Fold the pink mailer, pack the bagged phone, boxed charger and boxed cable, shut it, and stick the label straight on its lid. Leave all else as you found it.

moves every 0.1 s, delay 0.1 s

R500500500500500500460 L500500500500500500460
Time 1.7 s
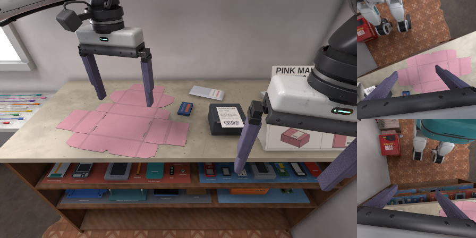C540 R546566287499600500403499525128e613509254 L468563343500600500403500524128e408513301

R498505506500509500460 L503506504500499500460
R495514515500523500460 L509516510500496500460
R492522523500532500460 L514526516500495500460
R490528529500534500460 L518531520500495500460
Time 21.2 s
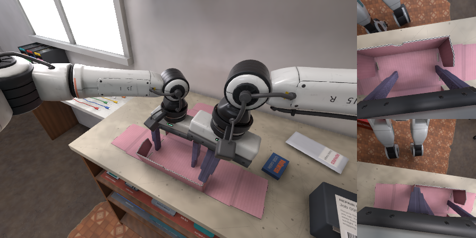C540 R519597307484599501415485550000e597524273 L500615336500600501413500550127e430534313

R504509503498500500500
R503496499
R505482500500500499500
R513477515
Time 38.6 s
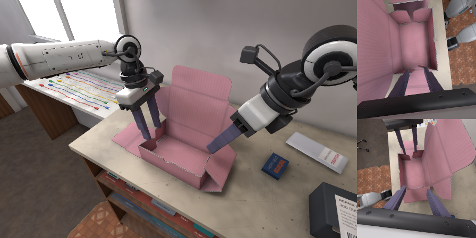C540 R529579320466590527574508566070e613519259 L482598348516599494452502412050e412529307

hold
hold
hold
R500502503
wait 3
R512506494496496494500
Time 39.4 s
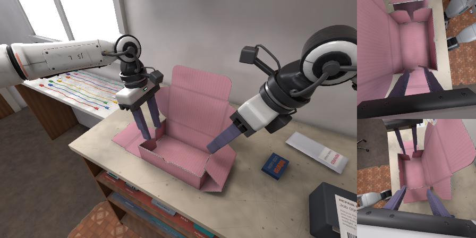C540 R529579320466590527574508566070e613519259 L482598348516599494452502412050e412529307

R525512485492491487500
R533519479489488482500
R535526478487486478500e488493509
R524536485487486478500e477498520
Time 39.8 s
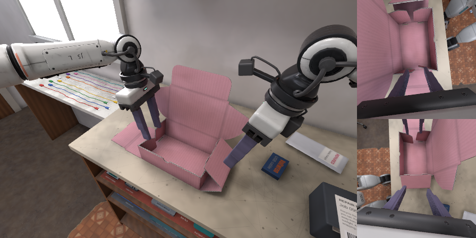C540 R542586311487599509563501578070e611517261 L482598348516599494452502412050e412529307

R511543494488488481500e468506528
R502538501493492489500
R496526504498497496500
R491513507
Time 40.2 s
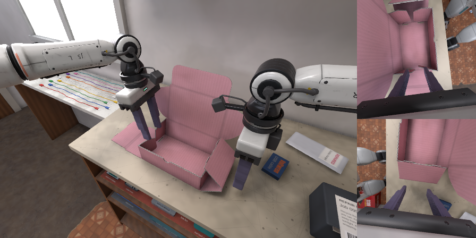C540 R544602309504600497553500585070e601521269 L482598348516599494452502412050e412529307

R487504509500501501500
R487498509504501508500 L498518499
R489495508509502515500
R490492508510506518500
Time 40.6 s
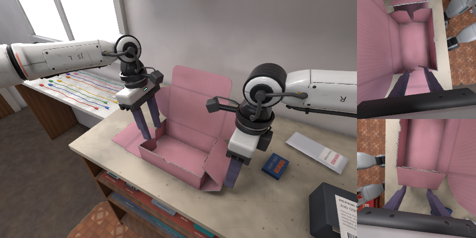C540 R539601312493600504554500584070e604523268 L482598348516599494452502412050e412529307

R489491509509510518500
R488493510508513518500
R487496510506515517500
R483496514505514513500
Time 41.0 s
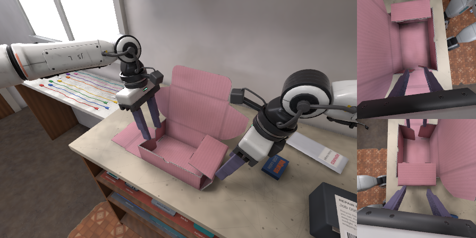C540 R534597316470593520569506573070e614527259 L482598348516599494452502412050e412529307

R479496517503512508500e495499505
R479497515499509502500
R483498512495506497500
R489499507
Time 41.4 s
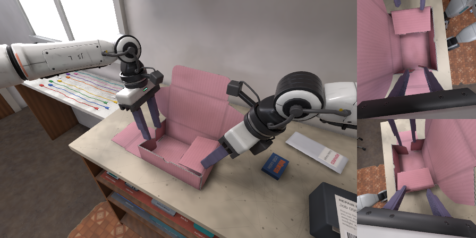C540 R526595321469592524578510562070e609525265 L482598348516599494452502412050e412529307

hold
hold
hold
hold
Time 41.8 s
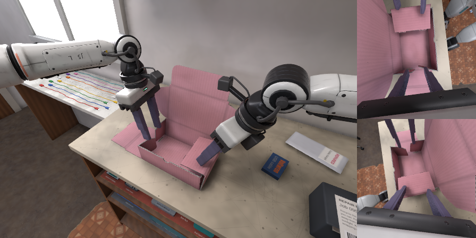C540 R525595322470592524578509562070e607525266 L482598348516599494452502412050e412529307

R497503503
R495503505499500498500
R496506507500504490500
R499509509502508482500
R500510510503509480500
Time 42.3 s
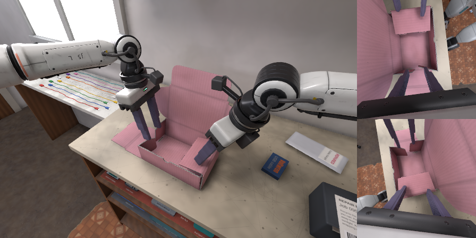C540 R523596323481595526581501559070e598521271 L482598348516599494452502412050e412529307

R501510509502508482500
R501508507501505489500
R502507504500502496500
hold
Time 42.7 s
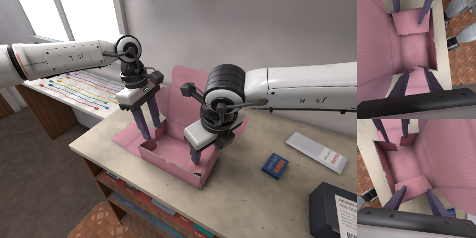C540 R523598325504596529585482550070e587517276 L482598348516599494452502412050e412529307

R502505503
hold
R501508504504502497500
R501511506512506491500
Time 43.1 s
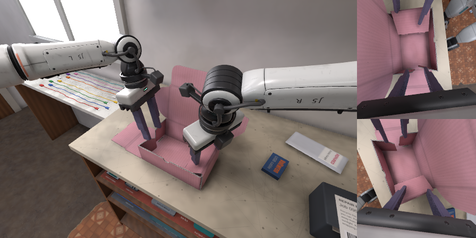C540 R523598325505595530585481549069e586516276 L482598348516599494452502412050e412529307

R502515506515507488500
R503518504513503488500
R504517502508498491500
R504515501502495496500e494500501
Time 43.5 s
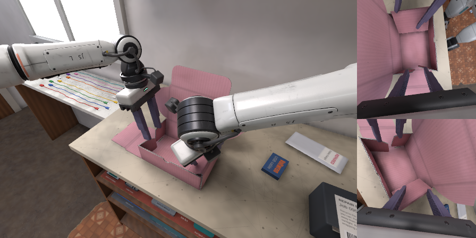C540 R523600327523584549583456535072e574514279 L482598348516599494452502412050e412529307

R503510500496494495500e496498500
R504502500491493489500
R505499500489491484500
R509501500489489481500
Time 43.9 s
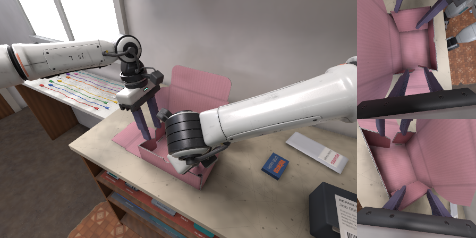C540 R524599326530582548574448543070e569512279 L482598348516599493452502412050e412529307

R511504498490491484500
R514505496
R515505495
R510503497
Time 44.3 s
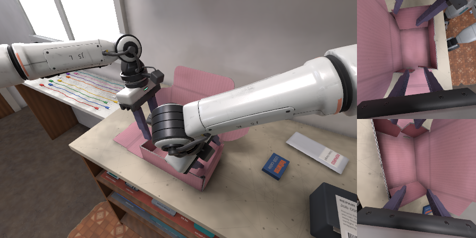C540 R526599326537582544561443554070e566511279 L482598348516598494452502412050e412529307

hold
hold
hold
hold
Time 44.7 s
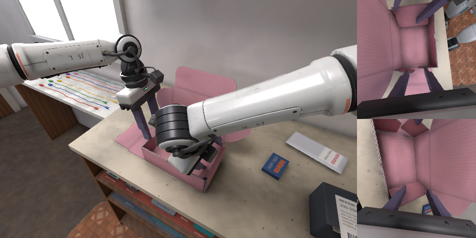C540 R527599325537582544561443555070e566511279 L482598348516598494452502412051e412529307

R505510499
R505516499
R505516499
R506515499
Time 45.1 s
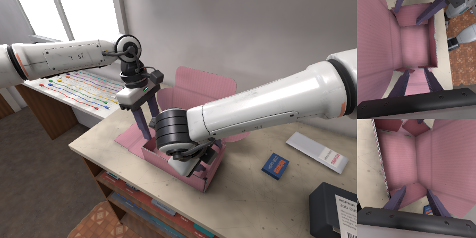C540 R526602325537581545561442555070e566513280 L482598348517598494452503412051e412529307

R508511498
R508507498
L496518498
hold
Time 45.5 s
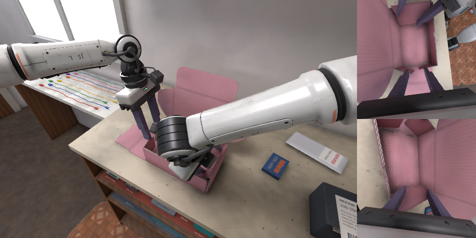C540 R527604325538581544560442555070e566514280 L482598348517598494452503412051e412529307

R505503499
R503500500
R502495500499501500500
R504488497502504508500
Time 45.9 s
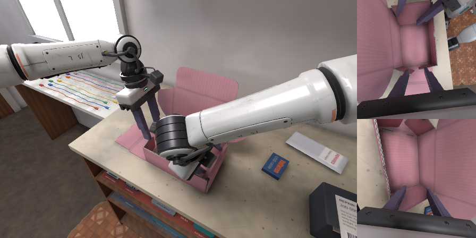C540 R527603325538582544560442555070e566513280 L482598348517598494452503412051e412529307

R507485494505508515500
R507495495504506511500
R503506499
R501511501
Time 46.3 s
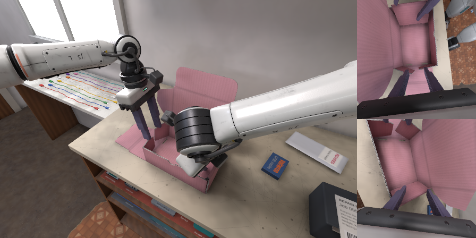C540 R528600323528584547572449547070e575511278 L482598348516598494452503412051e412529307

R502510501
R502509501
R502509501498500500500
hold
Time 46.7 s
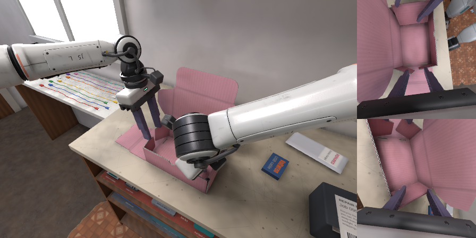C540 R528601323529583548572448546071e574512278 L482598349516598494452503412051e412529307

hold
hold
hold
hold
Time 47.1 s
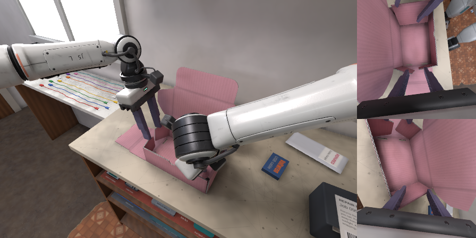C540 R528601323530583548572448546071e574512278 L482598349516598494452503412051e412529307

hold
hold
hold
hold
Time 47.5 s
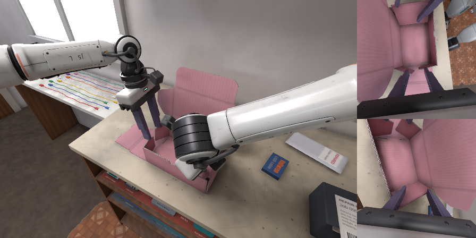C540 R528601323530583548572448546071e574512278 L482598349516598494452503412051e412529307

hold
hold
hold
hold
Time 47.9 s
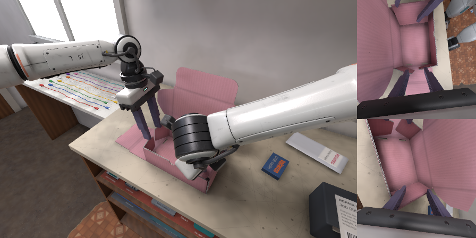C540 R528601323530583548572448546071e574512278 L482598349516598494452503412051e412529307

hold
hold
hold
L497516498
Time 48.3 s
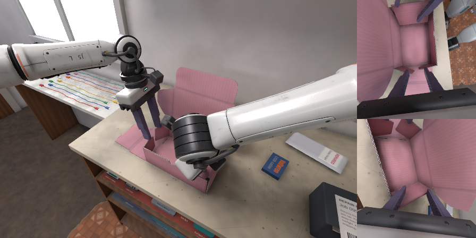C540 R528601323530583548572448546071e574512278 L482598349516598494452503412051e412529307

L497508498
L498500497498501502500
L502491494498504501500
L510484491498506498500
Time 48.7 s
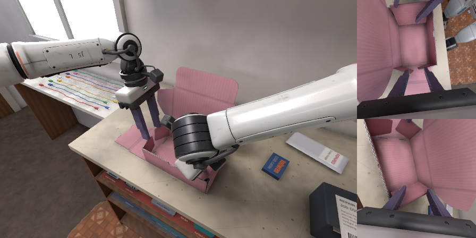C540 R528600323530583548571447546071e574511278 L482596346515599491450500413052e413528307

L521486487496505493500
L528496484494502490500
L525513485494500491500
L519528489495500494500
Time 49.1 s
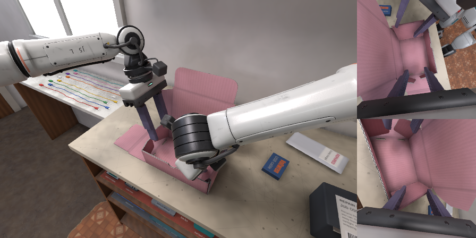C540 R528601323530583548571448546071e574511278 L492595340526595484447500415052e414530307

L511539494e501517501
L505543498e501516501
L501535500500500499500e500513500
L500524501
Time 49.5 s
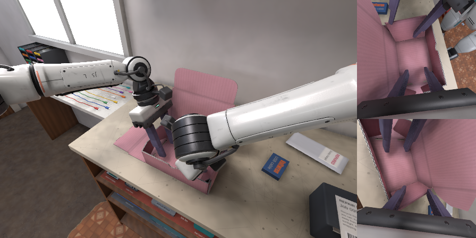C540 R529601323530583548571447546071e574511278 L495611338528594481446499416052e415537308

L500516501
L500513501
L500513501
L500517501
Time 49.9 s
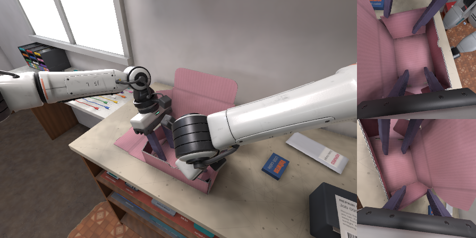C540 R529601323530583548572448546071e574512278 L495614338529594482447500416052e415539308

hold
L500517501
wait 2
R503502500497498498500
R504498500496496495500
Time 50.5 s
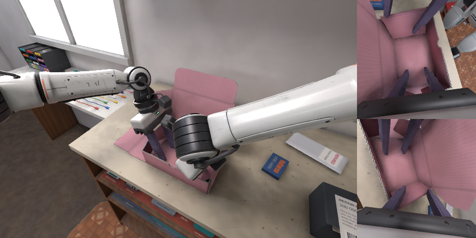C540 R529601323530583548571447547071e574511278 L495614339529594482447500415052e415539309

R505498502494494491500
R506501503493493488500
R509502500495496491500
R511502497
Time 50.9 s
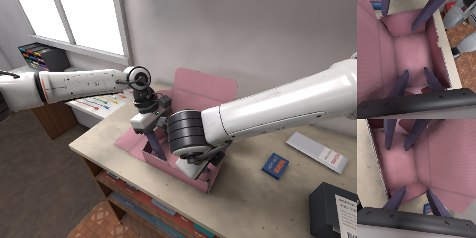C540 R530600323536582545560443556070e571510278 L495614338529594482447500416052e415539308

R511502497499500498500
hold
hold
R507503499498500497500
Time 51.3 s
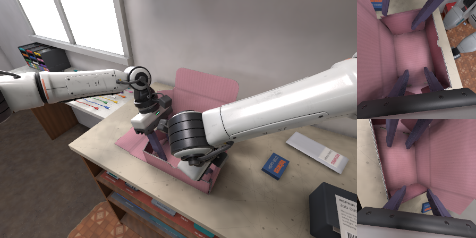C540 R531599323536582545560443556070e572510278 L495614338530594481446500416052e415539308

hold
hold
R506503500
hold
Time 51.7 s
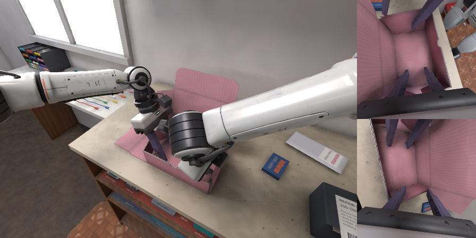C540 R531599322536582545559443556070e572510278 L495614338530594481446500416052e415539308

hold
R508503498
R510502497
R510502497
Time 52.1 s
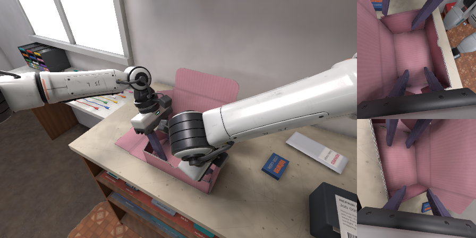C540 R532599322536582545559443556070e573510278 L496614338530594481446500416052e415539308

hold
hold
hold
R508509499
R508515499
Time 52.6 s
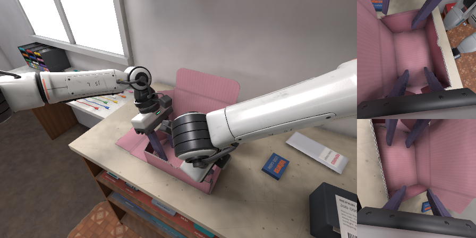C540 R532599322536582546560443556070e573510278 L496614338530594481446500416052e415539308

R508518499
R508517498e494505503
R508516498
hold
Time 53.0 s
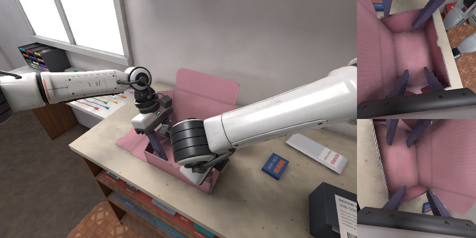C540 R532602322537580547559440555071e571511279 L496614339530594481446500416052e416540309

hold
hold
R508518498
R508521498
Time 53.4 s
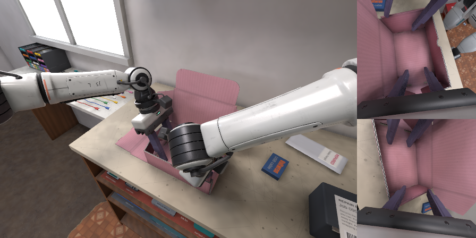C540 R532602322538579548558439555072e570511279 L496614339530594481446500416052e416540309

hold
hold
hold
hold
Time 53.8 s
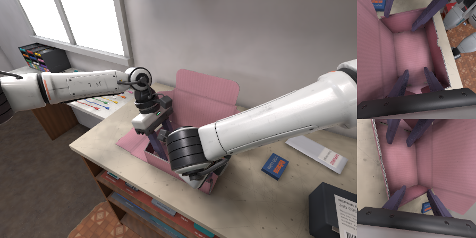C540 R532603323539578549557438554072e570511279 L496614339530594481446500416052e416540309

hold
hold
hold
hold
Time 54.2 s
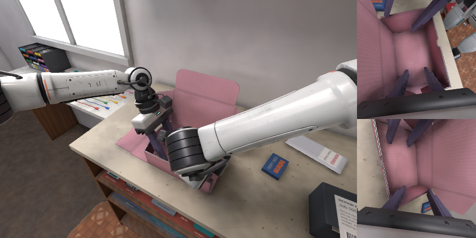C540 R532603323539578549557438554073e569511279 L496614339530594482446500416052e416540309

hold
hold
hold
hold
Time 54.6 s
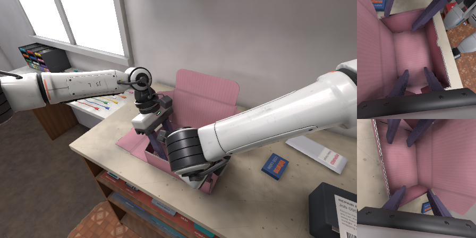C540 R532603323539578549557437554073e569511279 L496614339530594481446500416052e416540309

hold
hold
hold
hold
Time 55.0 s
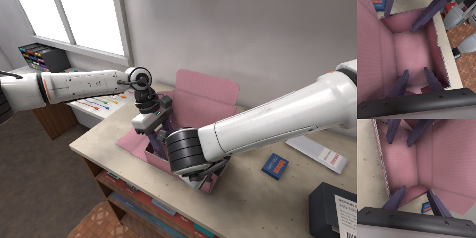C540 R532603323539578550556437554073e569511279 L496614339530594481446500416052e416540309

hold
hold
hold
hold
